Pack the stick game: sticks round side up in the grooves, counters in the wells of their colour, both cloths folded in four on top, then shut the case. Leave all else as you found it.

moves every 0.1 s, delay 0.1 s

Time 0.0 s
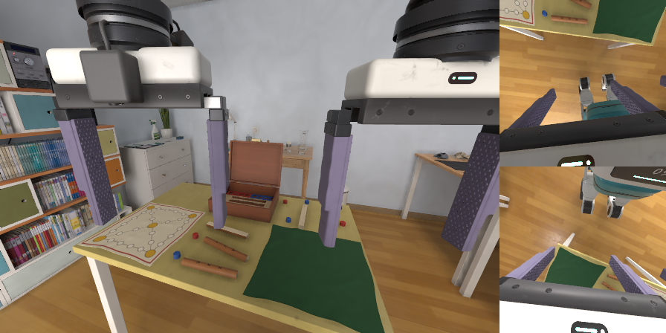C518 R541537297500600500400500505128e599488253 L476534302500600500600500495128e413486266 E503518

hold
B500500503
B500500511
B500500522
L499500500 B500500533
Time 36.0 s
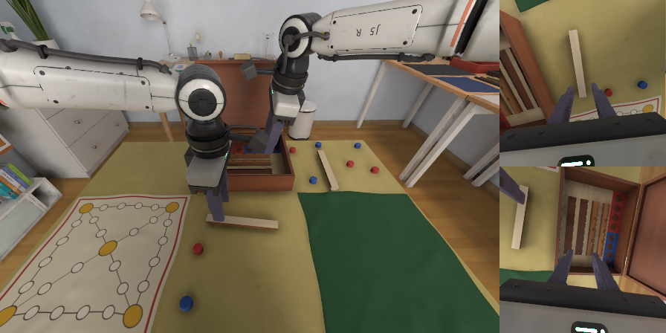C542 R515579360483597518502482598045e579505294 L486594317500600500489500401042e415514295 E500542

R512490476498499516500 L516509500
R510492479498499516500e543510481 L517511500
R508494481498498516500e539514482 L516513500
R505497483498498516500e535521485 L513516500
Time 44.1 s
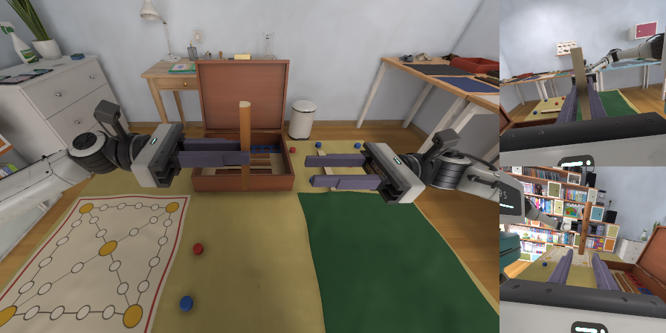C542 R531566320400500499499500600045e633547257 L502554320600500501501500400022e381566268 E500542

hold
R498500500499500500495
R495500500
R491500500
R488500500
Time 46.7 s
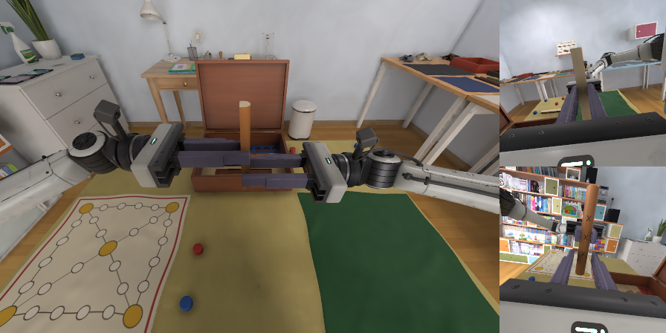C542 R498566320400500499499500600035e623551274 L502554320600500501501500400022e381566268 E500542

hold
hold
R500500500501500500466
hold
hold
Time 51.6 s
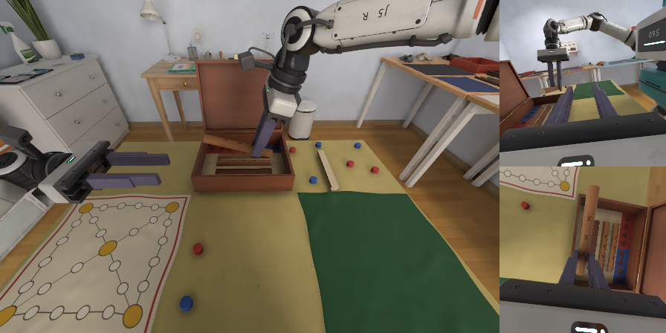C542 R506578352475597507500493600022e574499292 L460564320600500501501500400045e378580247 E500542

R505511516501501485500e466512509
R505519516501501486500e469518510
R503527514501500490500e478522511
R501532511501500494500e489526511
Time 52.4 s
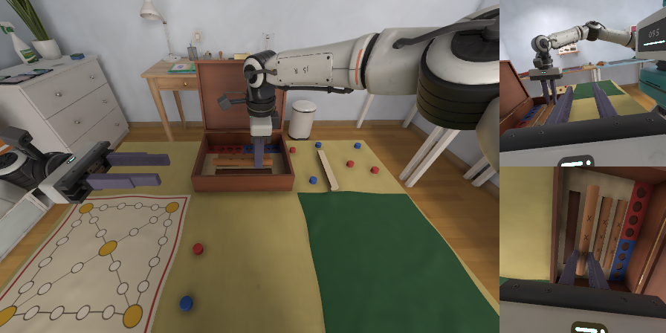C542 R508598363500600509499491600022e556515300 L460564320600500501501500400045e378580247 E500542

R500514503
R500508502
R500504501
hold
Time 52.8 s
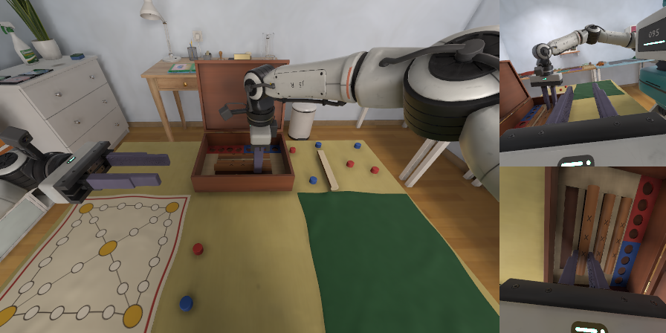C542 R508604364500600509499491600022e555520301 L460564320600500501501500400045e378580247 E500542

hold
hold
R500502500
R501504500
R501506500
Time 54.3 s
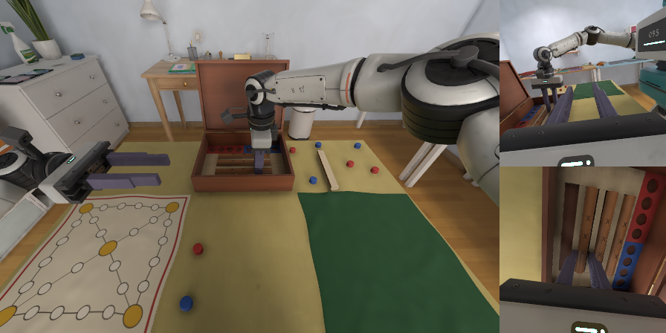C542 R509606364500600509498491600028e555521302 L460564320600500501501500400045e378580247 E500542

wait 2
R500497499
R500493499
R500486499
R500480498
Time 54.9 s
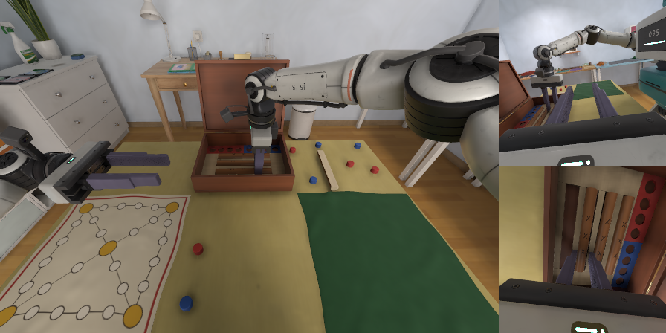C542 R509604364500600509498491600028e556520301 L460564320600500501501500400045e378580247 E500542

R500474498
R500468497
R502464497500502500500
R506464498500505500514
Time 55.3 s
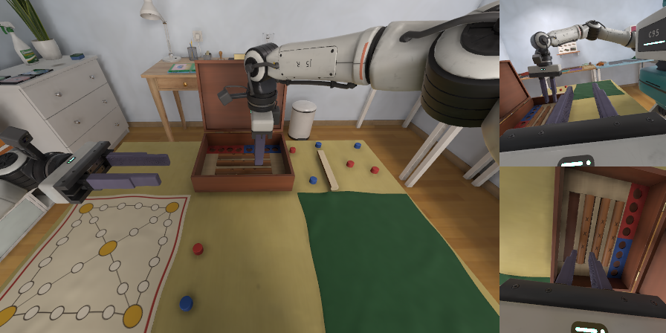C542 R509592363500600509499491600028e556514300 L460564320600500501501500400045e378580247 E500542

R511473499499510500500
R516484500499514501500
R519494502499516501500
R520498502499517501500
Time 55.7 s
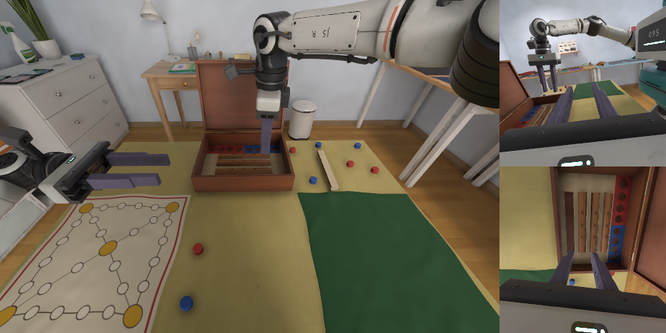C542 R514581362500600509515492598042e559508298 L460564320600500501501500400045e378580247 E500542

R519500502499517500500
R519500503499517500500
R519501503499517501500
R519500502499517501500
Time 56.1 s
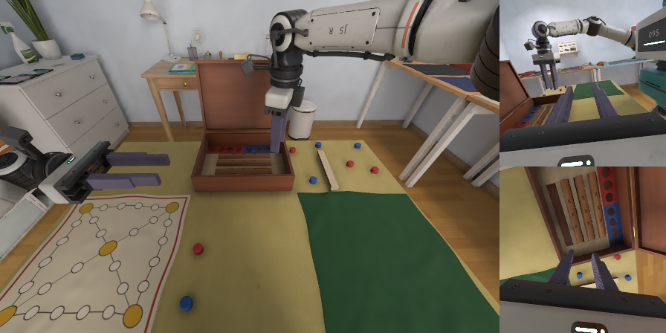C542 R523581363501600507541493591042e564508297 L460564320600500501501500400045e378580247 E500542

R519500502499517500500e512504501
R519500502499517500500
R519501503499517501500
R519500503500516501500
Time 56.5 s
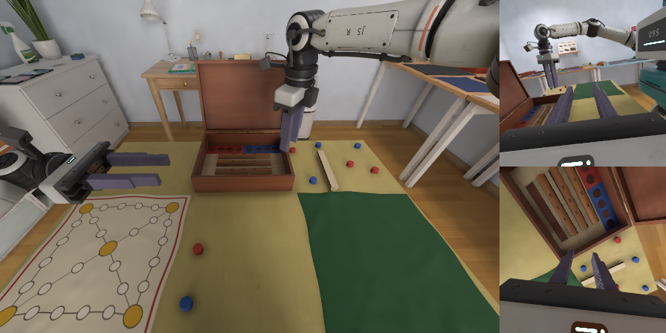C542 R531582364502600505563495578042e569509297 L460564320600500501501500400045e378580247 E500542

R519500502500516500500
R518500502499517500500e511506500
R518500502499517501500
R519500502499517501500
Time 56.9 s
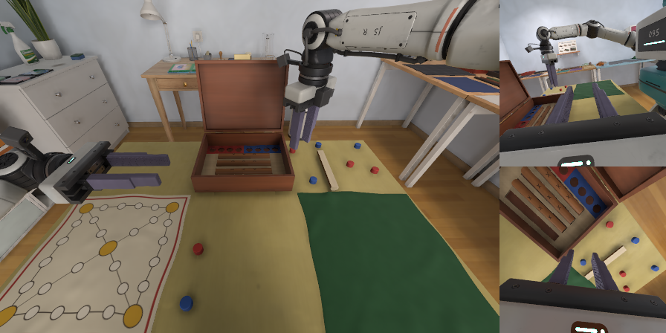C542 R539581365502600503581496559042e573509297 L460564320600500501501500400045e378580247 E500542

R519499502499517501500
R519500503499516500500
R519501503499516500500
R518501502499517501500e510506500
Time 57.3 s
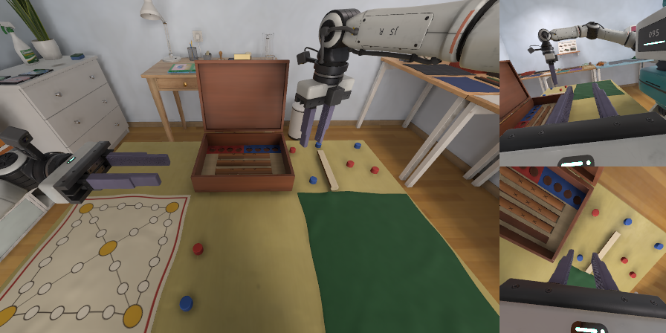C542 R548581367501600502593498537042e577510297 L460564320600500501501500400045e378580247 E500542

R518500502499517501500e511507499
R519500503500517500500
R519503502500517500500
R521508502499516501500
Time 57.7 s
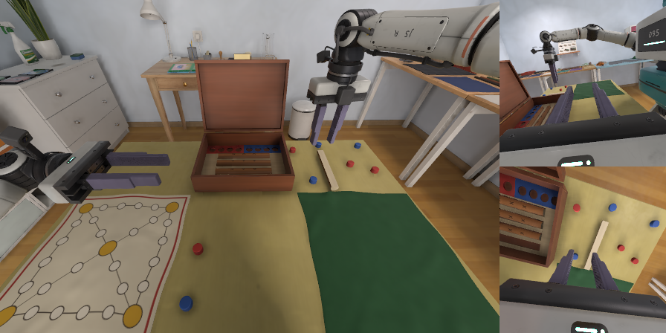C542 R556581368501600501599499511042e581512297 L460564320600500501501500400045e378580247 E500542

R519520502499511501500
R516531501500506500500
R513535500
R510533500e511519503
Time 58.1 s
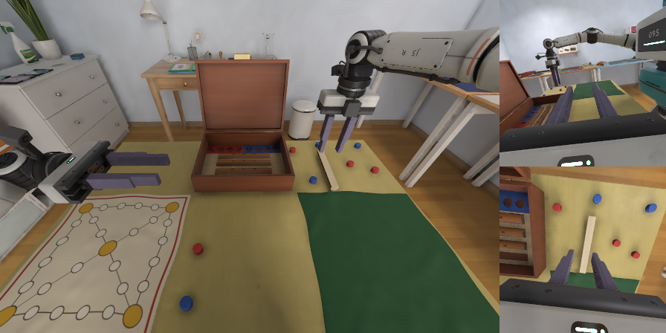C542 R564592368500600500600500496042e586516297 L460564320600500501501500400045e378580247 E500542

R505527501500500500500
R502522501
R500515500
R500510500
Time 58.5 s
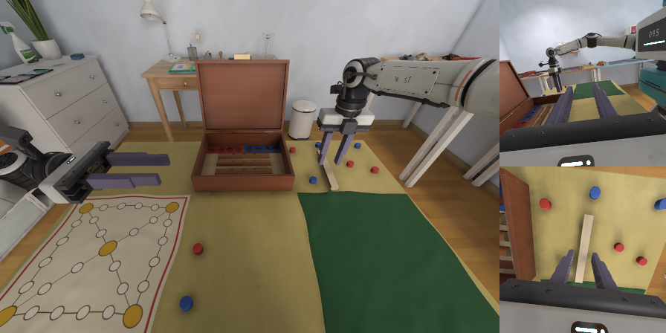C542 R566603368500600500600500496042e589523298 L460564320600500501501500400045e378580247 E500542

R500504500
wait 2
R500500500
hold
R500503500
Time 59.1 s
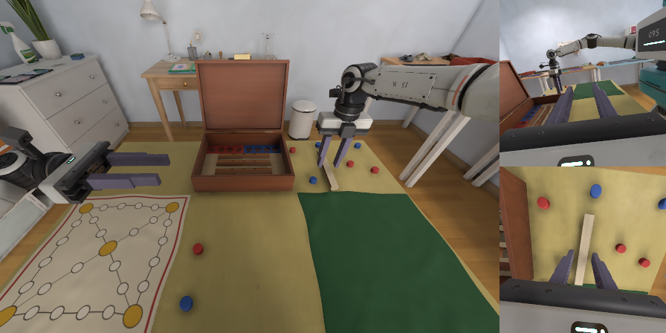C542 R566605368500600500600500496042e589524298 L460564320600500501501500400045e378580247 E500542

R500506500
R500509500
R500510500
R501509500
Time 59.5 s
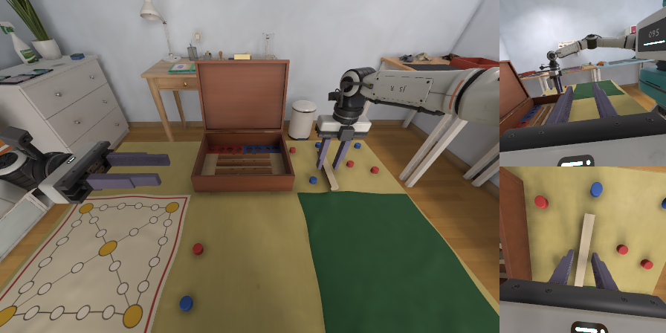C542 R566608368500600500600500496042e589526298 L460564320600500501501500400045e378580247 E500542

R501507500
hold
hold
hold
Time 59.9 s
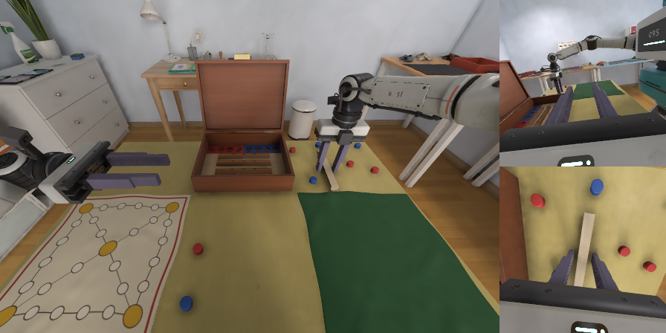C542 R566610368500600500600500496042e589527298 L460564320600500501501500400045e378580247 E500542

R499500500500500500460
R499500500500500500460
R500500500500500500460
hold
R500500500500500500473
hold
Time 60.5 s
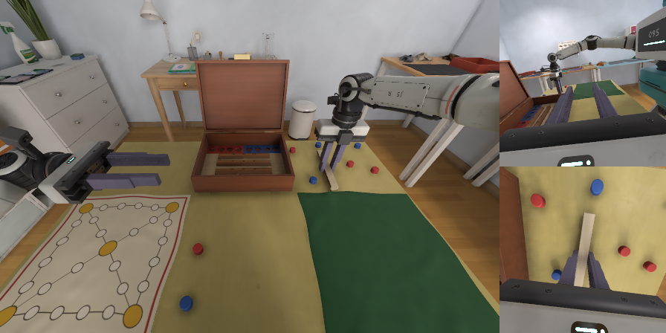C542 R566610368500600500600500496022e589527298 L460564320600500501501500400045e378580247 E500542

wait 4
R500497500
R500492500
R500486500
R500481500
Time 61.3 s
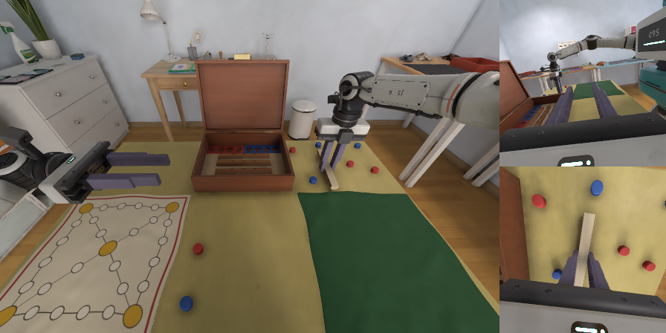C542 R566608368500600500600500496022e589526298 L460564320600500501501500400045e378580247 E500542

R500474500
R500468500
R499464499500499501500
R496463497502498502500
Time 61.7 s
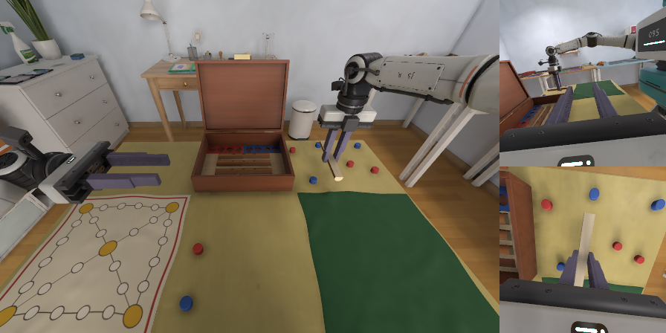C542 R566596368500600500600500497022e589520297 L460564320600500501501500400045e378580247 E500542

R491465495505496504500
R486470492507493507500
R483480491508491509500e524486482
R481489490509490509500
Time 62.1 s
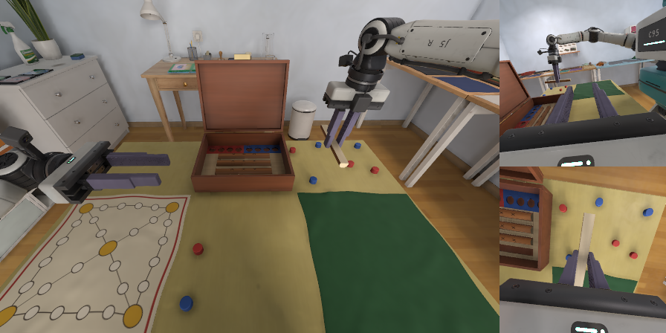C542 R562583366494600507600506503022e595514292 L460564320600500501501500400045e378580247 E500542

R480492489509490510500
R481492489509490510500
R481493489509490510500
R480493489509490510500
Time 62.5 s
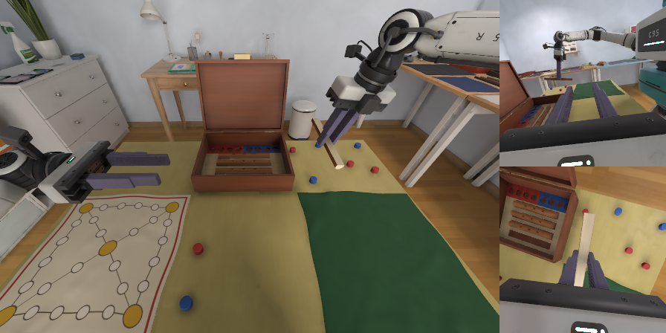C542 R554578361478596519596518520022e606511284 L460564320600500501501500400045e378580247 E500542

R480492489509491510500
R480492488509491510500
R480492488510490510500
R481493488510490509500
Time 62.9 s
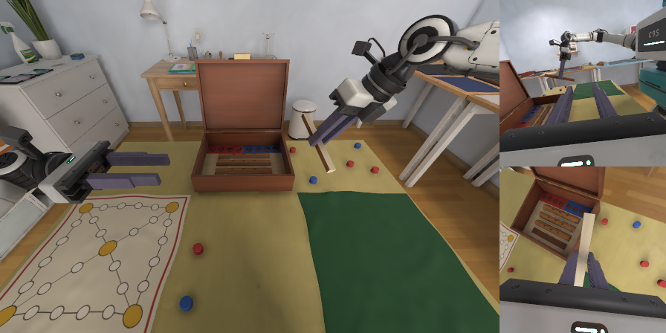C542 R545575356461588528589528537022e615515277 L460564320600500501501500400045e378580247 E500542

R481492488509490509500
R480492487509490510500
R480492487509490510500
R481491487509490510500
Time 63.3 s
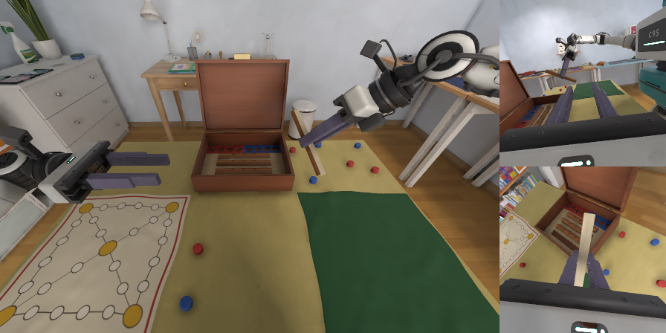C542 R535571350443575533576533556022e623522271 L460564320600500501501500400045e378580247 E500542

R481491487509490510500
R481491487510490510500
R481491487510490510500
R481491486509490510500
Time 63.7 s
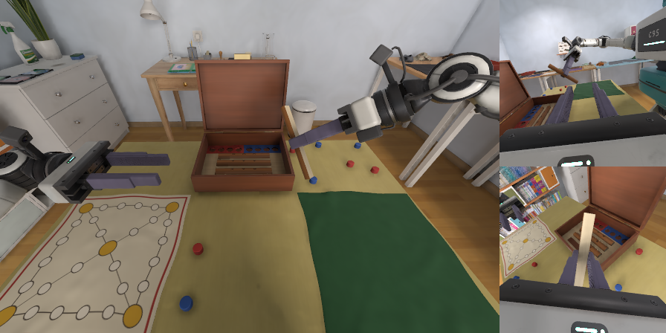C542 R528567345429562534563534570022e627527268 L460564320600500501501500400045e378580247 E500542

R481491486509490509500
R481491486510490509500
R482491486510490510500
R482491485509490510500
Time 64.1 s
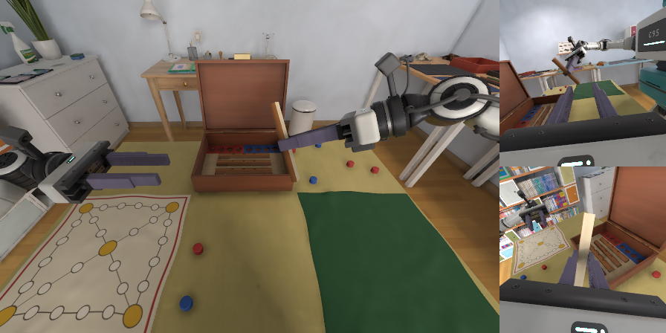C542 R519563339417547530547530583022e629533266 L460564320600500501501500400045e378580247 E500542

R482491485509490510500
R482491485510490510500
R482491485510490510500
R482491485510490509500
